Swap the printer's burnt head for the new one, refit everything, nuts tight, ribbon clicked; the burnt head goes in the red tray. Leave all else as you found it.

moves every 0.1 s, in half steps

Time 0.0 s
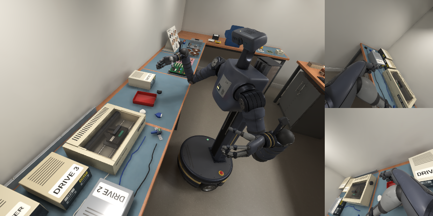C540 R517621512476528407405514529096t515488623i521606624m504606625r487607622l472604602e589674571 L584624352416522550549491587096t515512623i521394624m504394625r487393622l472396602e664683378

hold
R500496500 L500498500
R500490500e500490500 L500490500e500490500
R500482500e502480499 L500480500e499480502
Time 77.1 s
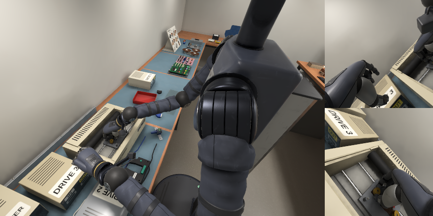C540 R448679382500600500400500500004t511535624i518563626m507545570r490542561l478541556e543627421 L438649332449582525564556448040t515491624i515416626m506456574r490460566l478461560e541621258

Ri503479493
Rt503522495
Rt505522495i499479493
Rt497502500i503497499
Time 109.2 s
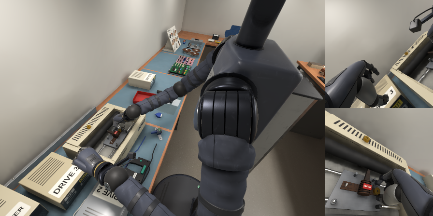C540 R455679403500600500420500559000t503536624i528558626m506544570r490541563l479541557e539621437 L438649332449582525564556448040t515491624i515416626m506456574r490460566l478461560e541621258

Rt500495500i500504500
Rt507493500i493506500
Rt513493500i488506500
Rt513495500i488505500
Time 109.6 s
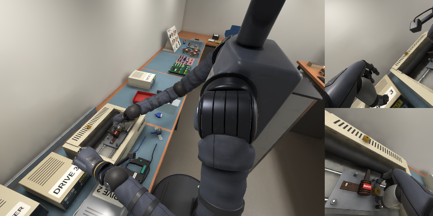C540 R455679403500600500419500559009t508530625i523564626m506544570r490541563l479541557e539621437 L438649332449582525564556448040t515491624i515416626m506456574r490460566l478461560e541621258

Rt509502499i493498499
Rt504511498i498489498
Rt502517496i502482496
Rt497516496i502482495
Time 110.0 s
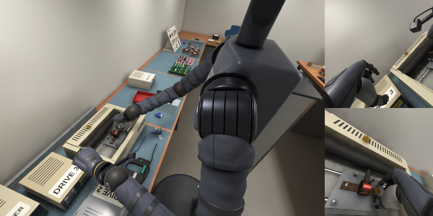C540 R454679403500600500419500559006t516532624i516562626m507544570r490541563l479541557e539621437 L438649332449582525564556448040t515491624i515416626m506456574r490460566l478461560e541621258

Ri503482494
Rt497516495
Rt498517495i504482494
Rt499518495
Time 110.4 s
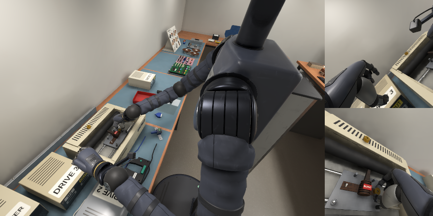C540 R454679403500600500419500559005t513533624i517562626m507544570r490541563l479541557e539621437 L438649332449582525564556448040t515491624i515416626m506456574r490460566l478461560e541621258

Ri503481494
Rt500519496i502481494
hold
Rt503519496i500481494
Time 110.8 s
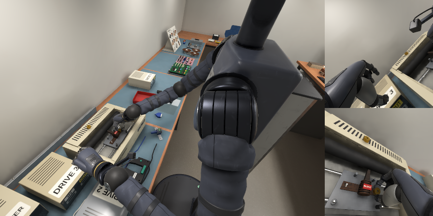C540 R454679403500600500419500559002t507535625i523560627m507544570r490541563l479541557e539621437 L438649332449582525564556448040t515491624i515416626m506456574r490460566l478461560e541621258

Rt497503499i504496499
Rt495501499i504499499
Rt495499500i504501500
Rt498497500i501503500
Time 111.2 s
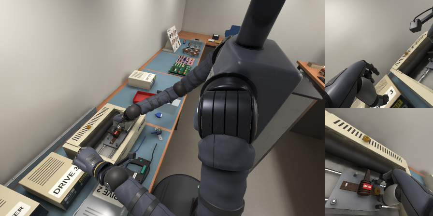C540 R455679403500600500420500559000t502536624i528558626m507544570r490541563l479541557e539621437 L438649332449582525564556448040t515491624i515416626m506456574r490460566l478461560e541621258

Rt504494500i496505500
Rt511493500i489507500
Rt514494500i487505500
Rt511498500i491501500
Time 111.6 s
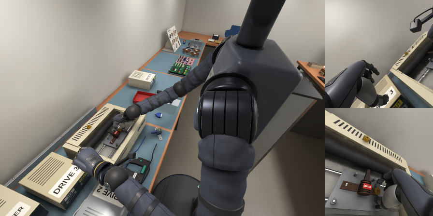C540 R455679403500600500419500559010t511529624i520565626m507544570r490541563l479541557e539621437 L438649332449582525564556448040t515491624i515416626m506456574r490460566l478461560e541621258

Rt506507498i496492498
Rt502515496i501484496
Rt501518495i502481495
Rt497516496i503482495
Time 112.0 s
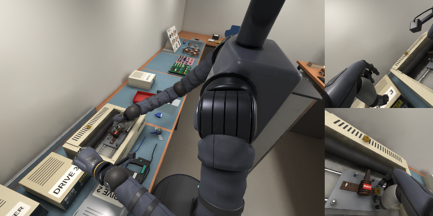C540 R454679403500600500419500559006t516532624i515562626m507544570r490541563l479541557e539621437 L438649332449582525564556448040t515491624i515416626m506456574r490460566l478461560e541621258

hold
Rt498516495i504482494
Rt498517495
Rt499518495i504481493
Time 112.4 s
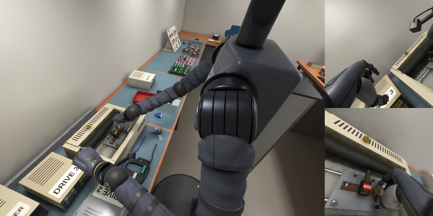C540 R454679403500600500419500559005t513533624i518562627m507544570r490541563l479541557e539621437 L438649332449582525564556448040t515491624i515416626m506456574r490460566l478461560e541621258

Rt500519495
Rt501519496i502481494
Rt503519496i500481494
Rt504519496
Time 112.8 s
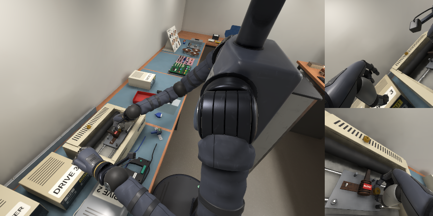C540 R455679403500600500419500559002t508535625i524560627m507544570r490541563l479541557e539621437 L438649332449582525564556448040t515491624i515416626m506456574r490460566l478461560e541621258

Rt496502499i503498499
Rt495499500i504501500
Rt496497500i503503500
Rt501495500i498505500
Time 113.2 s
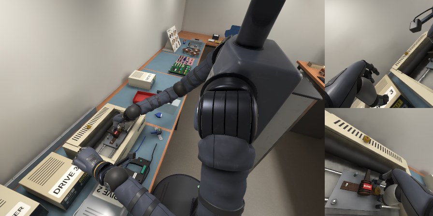C540 R455679403500600500420500559001t502535624i529558626m507544570r490541563l479541557e539621437 L438649332449582525564556448040t515491624i515416626m506456574r490460566l478461560e541621258

Rt508493500i492507500
Rt513493500i487506500
Rt513497500i489503500
Rt508503499i494496499
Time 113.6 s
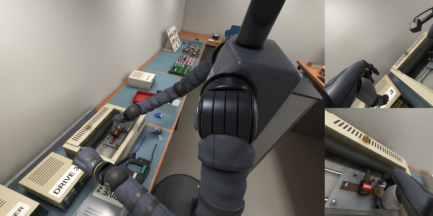C540 R455679403500600500419500559011t513528625i517566626m507544570r490541563l479541557e539621437 L438649332449582525564556448040t515491624i515416626m506456574r490460566l478461560e541621258

Rt503512497i499487497
Rt501518495i502481495
Rt497516496i503481495
Rt497516496
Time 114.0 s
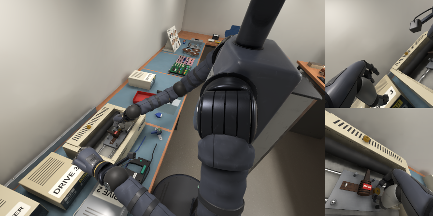C540 R454679403500600500420500559006t516532624i515562626m507544570r490541563l479541557e539621437 L438649332449582525564556448040t515491624i515416626m506456574r490460566l478461560e541621258

Rt497516495
Rt499517495i504482494
Rt500518495
Rt501519495i503481493
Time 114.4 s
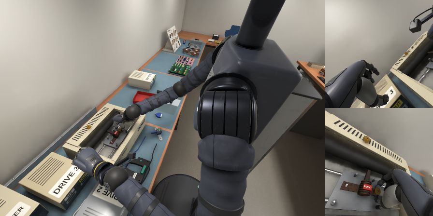C540 R454679403500600500419500559004t511533624i519561627m507544570r490541563l479541557e539621437 L438649332449582525564556448040t515491624i515416626m506456574r490460566l478461560e541621258

hold
Rt504519496i500481494
hold
Rt497502500i504497499
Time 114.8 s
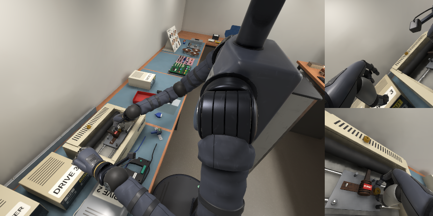C540 R454679403500600500419500559000t506536624i524559627m507544570r490541563l479541557e539621437 L438649332449582525564556448040t515491624i515416626m506456574r490460566l478461560e541621258

Rt496499500i504500499
Rt496498500i505501499
Rt499496500i501503500
Rt506493500i495506500
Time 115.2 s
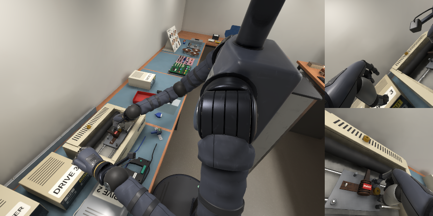C540 R455679403500600500420500559001t501535624i530559626m507544570r490541563l479541557e539621437 L438649332449582525564556448040t515491624i515416626m506456574r490460566l478461560e541621258

Rt512492500i489507500
Rt514494500i487505500
Rt509500500i491499500
Rt505509498i497491498
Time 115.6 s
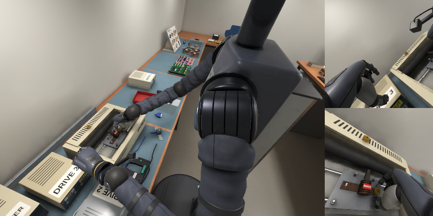C540 R455679403500600500419500559012t515528624i516566626m507544570r490541563l479541557e539621437 L438649332449582525564556448040t515491624i515416626m506456574r490460566l478461560e541621258

Rt501517496i501483496
Rt501518495i503482495
Rt497515496i503482495
Rt497516495
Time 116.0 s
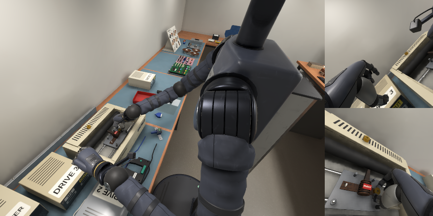C540 R455679403500600500419500559005t516533624i516562626m507544570r490541563l479541557e539621437 L438649332449582525564556448040t515491624i515416626m506456574r490460566l478461560e541621258

Ri503482494
Rt498517495i503482494
Rt500518495i504482493
Rt500519496i503481494
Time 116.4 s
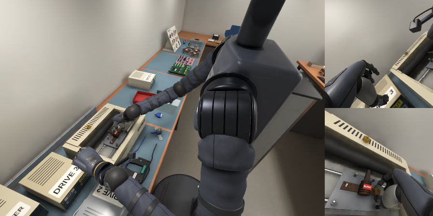C540 R454679403500600500419500559004t511534624i519561626m507544570r490541563l479541557e539621437 L438649332449582525564556448040t515491624i515416626m506456574r490460566l478461560e541621258

hold
Rt504519496i499482494
Ri497482494
Rt497500500i504499500
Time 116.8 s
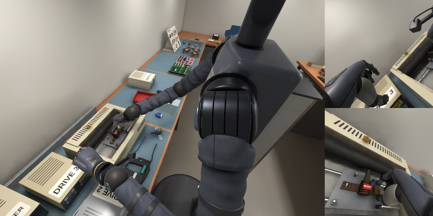C540 R455679403500600500419500559000t505537624i525558626m507544570r490541563l479541557e539621437 L438649332449582525564556448040t515491624i515416626m506456574r490460566l478461560e541621258

Rt495498500i505501500
Rt497497500i504502499
Rt502494500i498505499
Rt509493500i491507500
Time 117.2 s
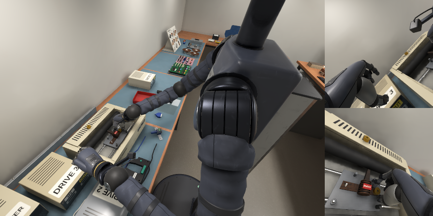C540 R455679403500600500419500559003t502534624i529560626m507544570r490541563l479541557e539621437 L438649332449582525564556448040t515491624i515416626m506456574r490460566l478461560e541621258

Rt513494500i487506500
Rt511498500i489502500
Rt507505499i495494499
Rt503514497i500486497
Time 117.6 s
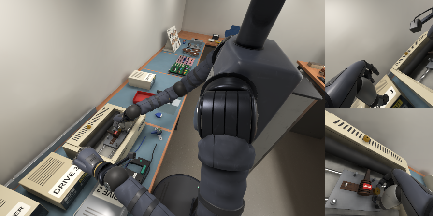C540 R455679403500600500419500559009t515530624i515564626m507544570r490541563l479541557e539621437 L438649332449582525564556448040t515491624i515416626m506456574r490460566l478461560e541621258

Rt502518495i503481495
Rt498516496i503482495
Rt498516495
Rt498516495i503482494
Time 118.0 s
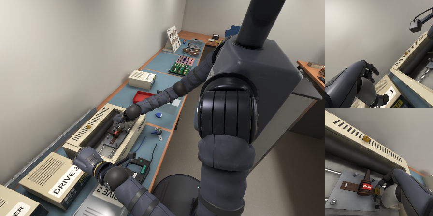C540 R454679403500600500419500559005t515533624i516562626m507544570r490541563l479541557e539621437 L438649332449582525564556448040t515491624i515416626m506456574r490460566l478461560e541621258

Rt498517495
Rt499518495i503481494
Rt500519495
Ri502481494
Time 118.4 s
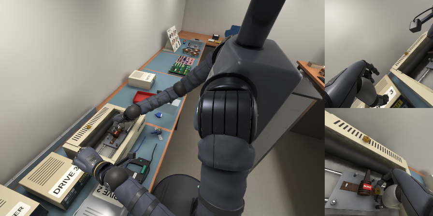C540 R454679403500600500419500559004t510534624i520561627m507544570r490541563l479541557e539621437 L438649332449582525564556448040t515491624i515416626m506456574r490460566l478461560e541621258

Rt503519496
Rt504519496i499481494
Rt496502500i503497499
Rt495499499i505500499
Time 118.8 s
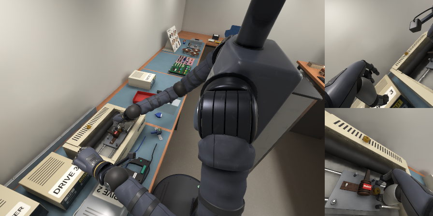C540 R455679403500600500419500559000t505537625i526558627m507544570r490541563l479541557e539621437 L438649332449582525564556448040t515491624i515416626m506456574r490460566l478461560e541621258

Ri504501499
Rt500495500i500504500
Rt506493500i493507500
Rt513493500i488507500
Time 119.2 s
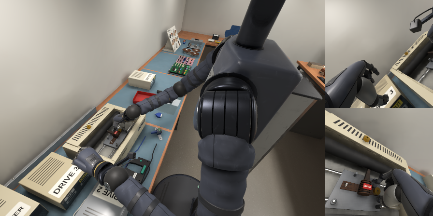C540 R455679403500600500419500559005t503532624i527562626m507544570r490541563l479541557e539621437 L438649332449582525564556448040t515491624i515416626m506456574r490460566l478461560e541621258

Rt514495500i488504500
Rt509502499i493498499
Rt504510498i498489498
Rt501517496i502482496
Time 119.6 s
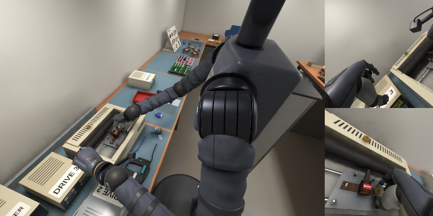C540 R455679403500600500419500559007t516531623i516563626m507544570r490541563l479541557e539621437 L438649332449582525564556448040t515491624i515416626m506456574r490460566l478461560e541621258

Rt497516496i502481495
Ri503482495
Rt498516495i503482494
Rt498517495i504482494
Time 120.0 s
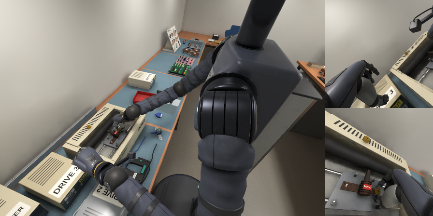C540 R454679403500600500419500559005t514533624i516562626m507544570r490541563l479541557e539621437 L438649332449582525564556448040t515491624i515416626m506456574r490460566l478461560e541621258

Rt499518495
Ri504481493
Rt500519496i503481494
Rt501519496
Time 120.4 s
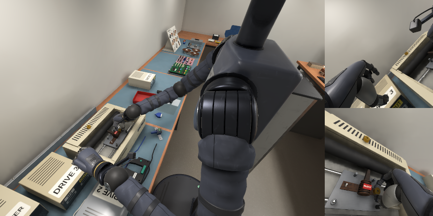C540 R455679403500600500420500559003t509534624i523560626m507544570r490541563l479541557e539621437 L438649332449582525564556448040t515491624i515416626m506456574r490460566l478461560e541621258

Rt503519496i498481494
Rt497503500i502497500
Rt496500500i503500500
Rt496498500i504502499
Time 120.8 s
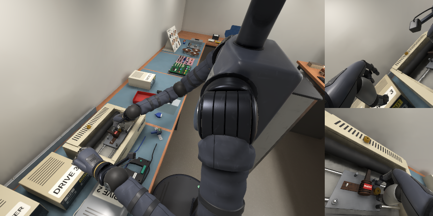C540 R455679402500600500419500559000t503536625i527558627m507544570r490541563l479541557e539621437 L438649332449582525564556448040t515491624i515416626m506456574r490460566l478461560e541621258

Rt498497499i501503499
Rt504494500i496506500
Rt511493500i490507500
Rt514494500i487505500
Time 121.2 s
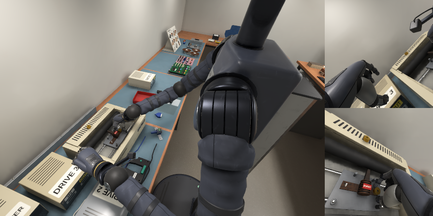C540 R455679403500600500420500559008t506531624i525563626m507544570r490541563l479541557e539621437 L438649332449582525564556448040t515491624i515416626m506456574r490460566l478461560e541621258

Rt511499500i491501500
Rt506507498i496493498
Rt502515497i501484497
Rt501518495i502481495
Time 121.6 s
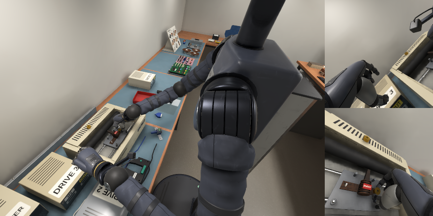C540 R455679403500600500419500559007t517532624i516563626m507544570r490541563l479541557e539621437 L438649332449582525564556448040t515491624i515416626m506456574r490460566l478461560e541621258

Rt497516496i503482495
Rt497516495i503482494
Rt497517495i504482494
Rt499517495i504481494
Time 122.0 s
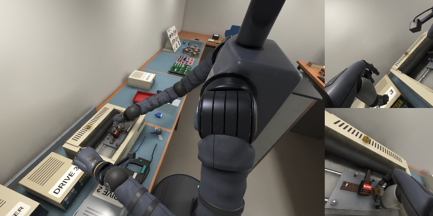C540 R454679403500600500419500559005t512533624i517562626m507544570r490541563l479541557e539621437 L438649332449582525564556448040t515491624i515416626m506456574r490460566l478461560e541621258

Rt500518495
Rt502519496
Ri500482494
Rt504519496i499482494
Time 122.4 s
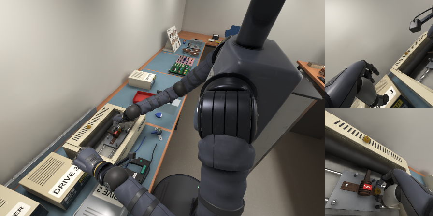C540 R454679403500600500419500559001t507535624i522560627m507544570r490541563l479541557e539621437 L438649332449582525564556448040t515491624i515416626m506456574r490460566l478461560e541621258

hold
Rt497501500i503498499
Rt496498500i506500499
Rt497497500i505502499
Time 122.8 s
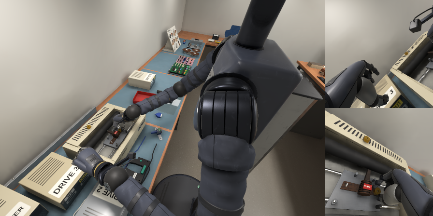C540 R455679403500600500420500559000t503536624i527558626m507544570r490541563l479541557e539621437 L438649332449582525564556448040t515491624i515416626m506456574r490460566l478461560e541621258

Rt501494500i499504500
Rt508492500i492507500
Rt513493500i487506500
Rt513497500i489503500
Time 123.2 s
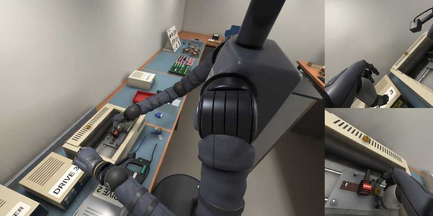C540 R455679403500600500419500559010t509529624i522564626m507544570r490541563l479541557e539621437 L438649332449582525564556448040t515491624i515416626m506456574r490460566l478461560e541621258

Rt508504499i494496499
Rt503512497i499487497
Rt501518496i502482496
Rt497516496i502482496
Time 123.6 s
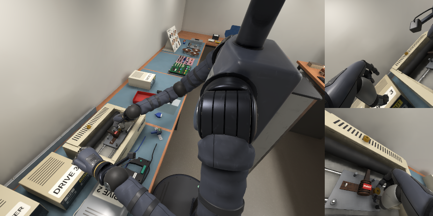C540 R454679403500600500419500559005t516532624i515562626m507544570r490541563l479541557e539621437 L438649332449582525564556448040t515491624i515416626m506456574r490460566l478461560e541621258

Ri503483495
Rt498516495i504482494
Rt498517495
Rt499518495
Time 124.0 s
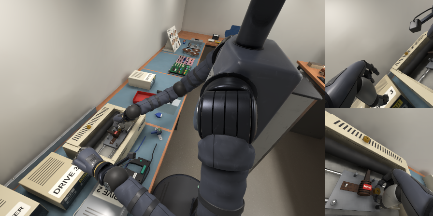C540 R454679403500600500419500559005t512533624i518561626m507544570r490541563l479541557e539621437 L438649332449582525564556448040t515491624i515416626m506456574r490460566l478461560e541621258

Ri502482493
Rt502519496i502481494
hold
Rt504519496
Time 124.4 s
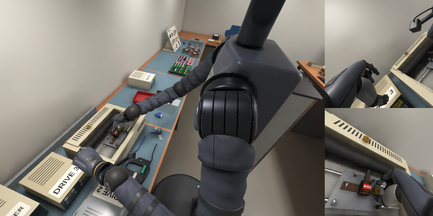C540 R455679403500600500419500559001t507535625i524559627m507544570r490541563l479541557e539621437 L438649332449582525564556448040t515491624i515416626m506456574r490460566l478461560e541621258

Rt497502500i503497500
Rt495499499i504500499
Rt495498499i505501499
Rt499496500i501503499
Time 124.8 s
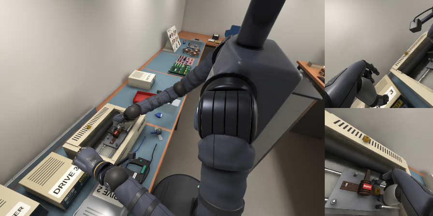C540 R455679403500600500420500559000t502536624i529558626m507544570r490541563l479541557e539621437 L438649332449582525564556448040t515491624i515416626m506456574r490460566l478461560e541621258

Rt506493500i495506500
Rt512493500i489507500
Rt514495500i487505500
Rt509500500i491499500
